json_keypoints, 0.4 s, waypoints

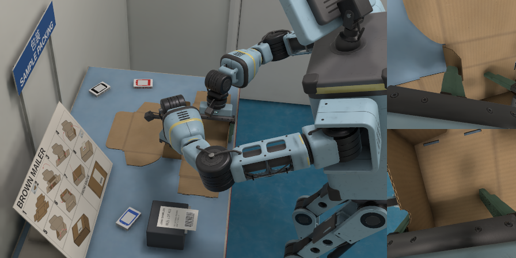R 447 -32 16, -5 26 -96, 98 19 1, 109. L 547 101 63, 4 -19 -98, -21 -96 18, 0. Base. Camera 121 1396 1435, 20 -70 -69, -95 -30 3
{"right": {"points": [452.2, -63.3, 132.0, 383.6, -43.8, 16.0, 510.0, -19.6, 16.7]}, "left": {"points": [542.3, 123.9, 180.3, 545.3, 91.7, 64.3, 549.5, 111.0, 60.8]}, "base": [0.0, 0.0, 0.000]}

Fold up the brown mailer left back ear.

{"right": {"points": [456.3, -61.7, 118.2, 380.7, -44.1, 6.1, 507.5, -18.6, -0.6]}, "left": {"points": [549.3, 98.8, 152.9, 548.5, 65.9, 37.0, 559.9, 82.6, 34.0]}, "base": [0.1, -0.2, 0.000]}
